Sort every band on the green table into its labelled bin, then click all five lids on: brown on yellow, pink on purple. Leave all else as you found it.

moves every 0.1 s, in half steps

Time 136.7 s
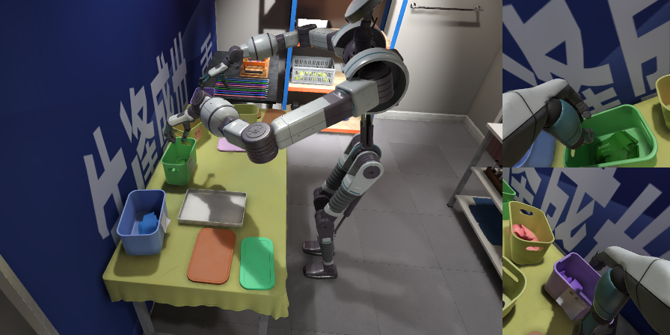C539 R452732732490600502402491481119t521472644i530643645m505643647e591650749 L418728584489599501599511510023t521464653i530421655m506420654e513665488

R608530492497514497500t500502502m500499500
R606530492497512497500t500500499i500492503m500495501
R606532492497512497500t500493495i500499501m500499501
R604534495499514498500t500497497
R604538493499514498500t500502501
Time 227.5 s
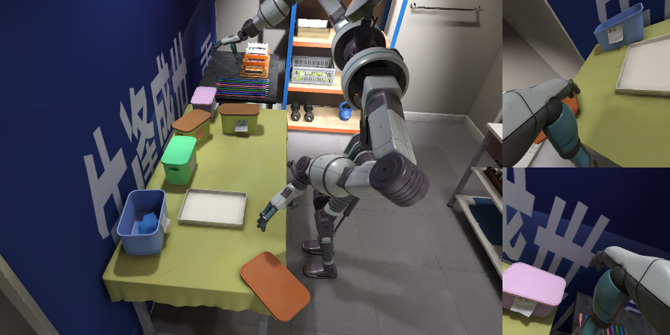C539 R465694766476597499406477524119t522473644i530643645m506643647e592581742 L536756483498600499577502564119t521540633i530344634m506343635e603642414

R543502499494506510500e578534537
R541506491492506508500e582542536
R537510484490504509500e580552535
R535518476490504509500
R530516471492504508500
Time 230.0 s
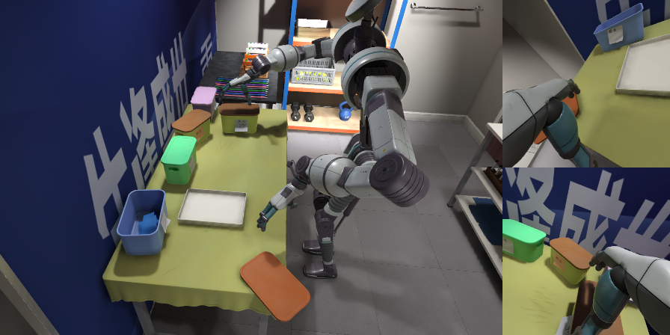C539 R484723674489597479401492512119t522473644i530643645m506643647e611670748 L536756483498600499577503564119t521540633i530344634m506343635e603642414

R509490392505476495500e441536474
R508486398507476496500e441532474
R508482405507476496500e441526472
R509484411507476496500e441522472
R511482416508476498500e443516474
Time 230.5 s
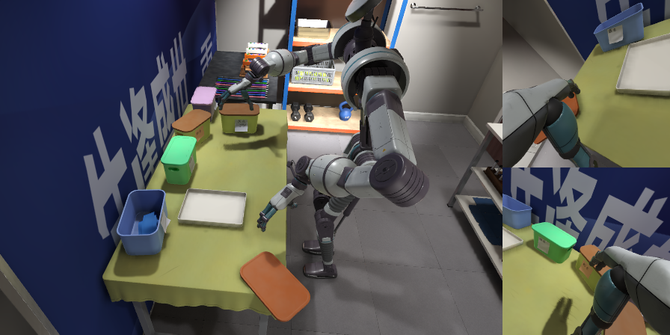C539 R487720649497599484401496490119t522473644i530643645m506643647e596677742 L536756483498600499577503564119t521540633i530344634m506343635e603642414

R513482424510478497500e446514475
R513482430510480499500e448510475
R512482437508480500500e451508478
R512484443508482500500e455506479
R511486449508482500500e459504480
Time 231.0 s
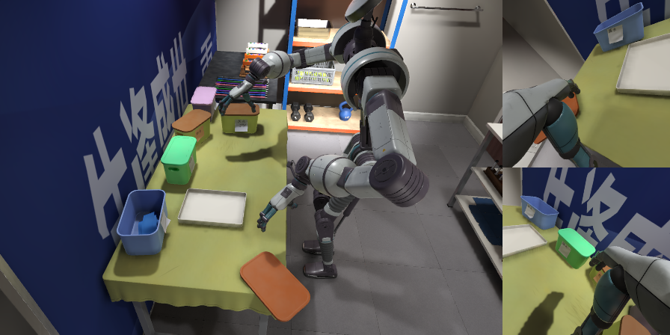C539 R490716631500600492404498472119t522473644i530643645m506643647e583680735 L536756483498600499577502564119t521540633i530344634m506343635e603642414

R511480456506484500500e464500481
R512486460506486500500e469500483
R512490468506488500500
R507488473504490501500
R507494480504492499500
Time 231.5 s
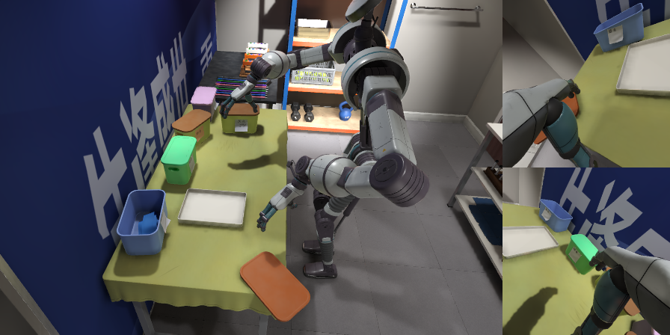C539 R493712622500600498408499461119t522473644i530643645m506643647e575680731 L536756483498600499577502564119t521540633i530344634m506343635e603642414

R506494484504494499500
R503494489502496499500
R502498493
hold
hold
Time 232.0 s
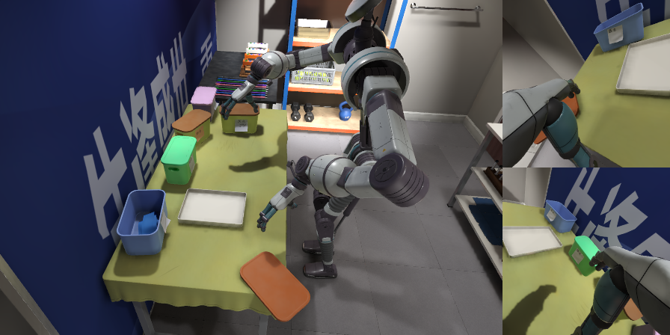C539 R494711620500600500409500458119t522473644i530643645m506643647e573681729 L536756483498600499577502564119t521540633i530344634m506343635e603642414

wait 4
R498502501
hold
hold
hold
Li500501501m500500501
Lt500497504i498504505m499512505
Lt503491509i496511511m499551506
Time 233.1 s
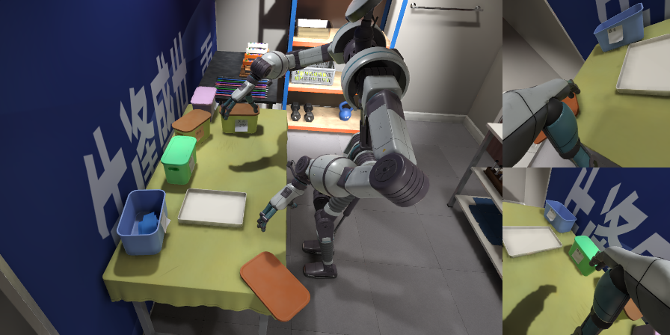C539 R493712620500600500409500458119t522473644i530643645m506643647e573681729 L536756483498600499577502564119t521539634i529345635m506345636e603642414

Lt501482515i494519515m501587483
Lt499479515i493520513m503584460
Lt499483510i496514507m503552454
Lt501490504i498511504
Lt500496501m501505489
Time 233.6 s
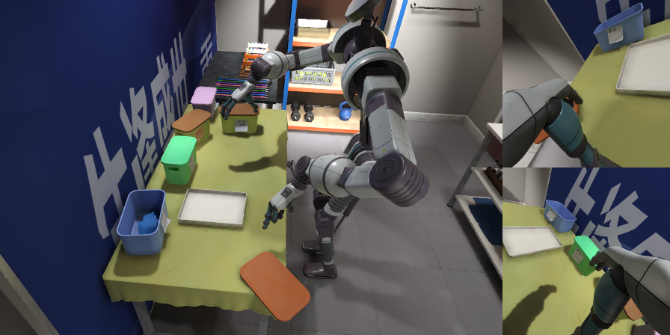C539 R493712620500600500409500458119t522473644i530643645m506643647e573681729 L536756483498600499577502564088t522516651i522371653m508444597e603642414

Lm500501496
hold
Rt500501502i498498502m500489502
Rt502505505i495493505m500454498
Rt503510507i493489507m501427476
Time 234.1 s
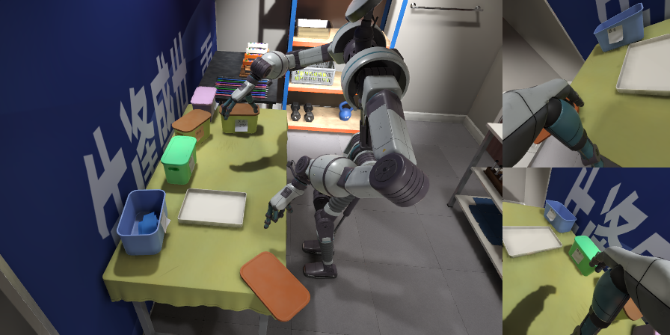C539 R493712620500600500409500458119t522474646i528641647m505628648e573681729 L536756483498600499577502564083t521514651i522376655m508445593e603642414

Rt500513507i494488506m503428452
Rt498509504m503456450
Ri498496501
hold
Rm500499496
